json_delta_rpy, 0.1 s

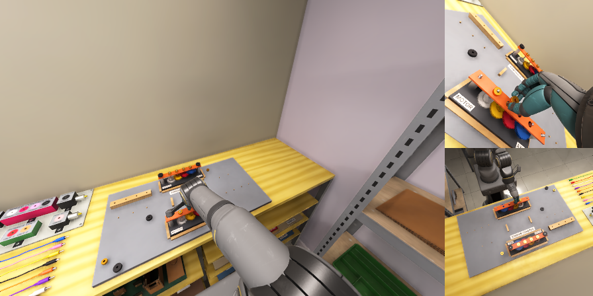R 409 90 110, 0 0 -100, 100 2 0, 11, tips 13 27 104, 20 51 105, 6 51 105. Base. Camera 20 122 624, 76 -35 -55, -42 -91 0

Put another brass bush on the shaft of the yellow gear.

{"arm": {"position": {"x": 0.1, "y": 0.0, "z": -1.8}, "grip": 0.00}}
